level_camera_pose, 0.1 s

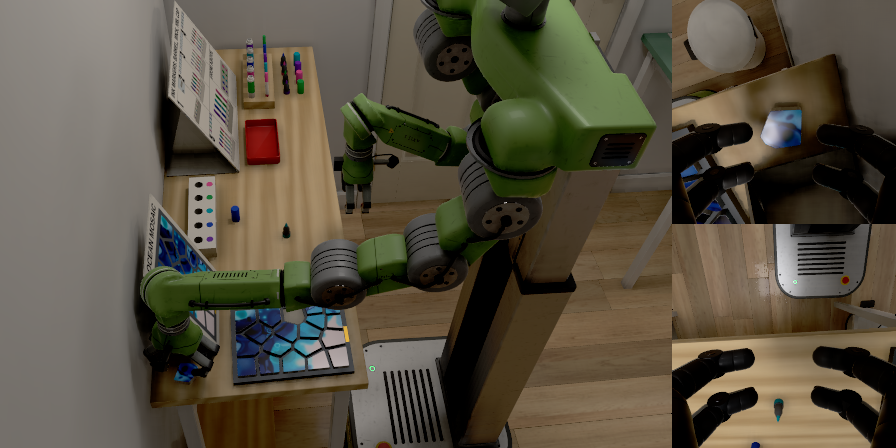R 92 1167 1103, 0 100 0, 9 0 -100, 43, tips 18 -30 131, 18 30 131, -18 30 131, -18 -30 131. L -257 1259 716, 0 100 0, -97 0 22, 48, tips 19 32 131, 18 -32 130, -18 -32 131, -18 32 130. Base. Camera 1302, 3 75 66, 100 -4 0
R523792526500600500509500400043t500500500i500500500m500500500r500500500 L436815429500600500403500522048t500500500i500500500m500500500r500500500 B500500500

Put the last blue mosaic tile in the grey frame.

Rr500499500 L436820429500600500403500522048
